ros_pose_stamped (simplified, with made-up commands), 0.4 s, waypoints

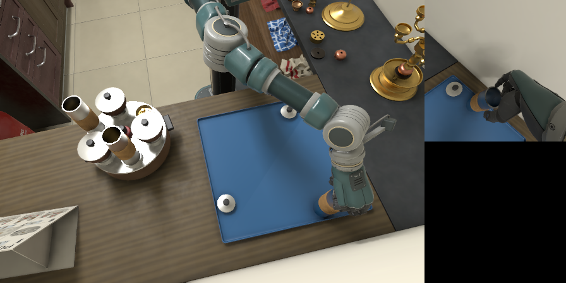R 797 -50 163, -1 0 -100, 100 0 -1, 43, tips 15 7 124, 15 86 125, 6 43 74, -10 40 66, -22 40 59. Base. Camera 825 -373 811, -41 12 -90, 37 93 -5
pose: {position: {x: 0.7973, y: -0.0496, z: 0.1633}, orientation: {x: -0.707, y: -0.708, z: 0.003, w: 0.003}}
gripper: {position: 0.0433}
thumb: {thumb_x: 0.0153, thumb_y: 0.0066, thumb_z: 0.1245}
index: {index_x: 0.0151, index_y: 0.0864, index_z: 0.1254}
middle: {middle_x: 0.0061, middle_y: 0.0433, middle_z: 0.0743}
ring: {ring_x: -0.0098, ring_y: 0.0399, ring_z: 0.0656}
little: {little_x: -0.0217, little_y: 0.0396, little_z: 0.0590}
base: {forward: 0.0000, left: 0.0000, turn_left: 0.000}

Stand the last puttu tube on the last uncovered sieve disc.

pose: {position: {x: 0.7973, y: -0.0492, z: 0.1524}, orientation: {x: -0.707, y: -0.708, z: 0.003, w: 0.002}}
thumb: {thumb_x: 0.0155, thumb_y: 0.0059, thumb_z: 0.1244}
index: {index_x: 0.0151, index_y: 0.0858, index_z: 0.1254}
middle: {middle_x: 0.0061, middle_y: 0.0433, middle_z: 0.0744}
ring: {ring_x: -0.0098, ring_y: 0.0398, ring_z: 0.0656}
little: {little_x: -0.0216, little_y: 0.0396, little_z: 0.0591}
